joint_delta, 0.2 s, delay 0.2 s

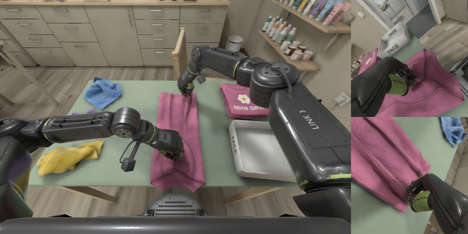R joints 90 6 -109 39 116 -63 -66, 635 -75 37, 16 -36 -92, 1 93 -36, 0, tips 18 48 121, 25 59 126, 4 53 124, -13 51 122, -28 53 110. L joints 65 42 -82 132 74 -54 -5, 285 10 49, 0 -7 -100, 2 100 -7, 0, tips 19 -46 121, 24 -59 126, 4 -52 124, -13 -50 122, -28 -52 109. Torso joints 360. Base. Head 0 52. Camera 98 1 522, 61 0 -79, 0 -100 0

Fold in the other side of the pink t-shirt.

R497487495492490504509500t502523487i495481492m501494497r500501500l500500500 L488519498501503516478500t501476487i496520492m501506497r500500500l500500500 B500500500
